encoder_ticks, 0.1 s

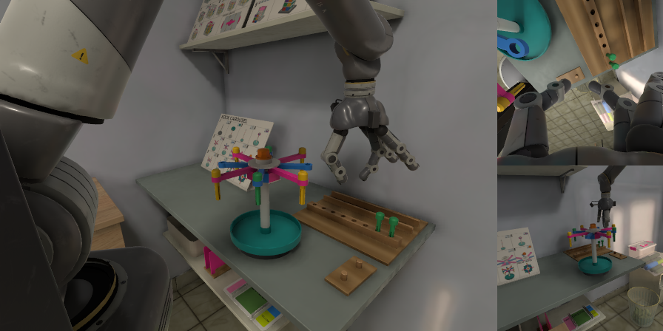R joints 70 24 14 96 -25 67 14, 350 -491 224, 3 -5 -100, 5 -100 5, 31, tips 0 -29 176, 30 122 160, 0 26 178, -30 125 157. Torso joints 697. Base. Camera -178 -198 444, 94 -9 -33, -11 -99 -4
2848,2326,2204,3137,1766,2814,2209,31,0,-29,176,30,122,160,0,26,178,-30,125,157,697,0,0,2048

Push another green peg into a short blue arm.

2865,2419,2219,3073,1749,2776,2084,32,0,-29,175,30,125,157,0,26,178,-30,124,157,696,0,0,2048
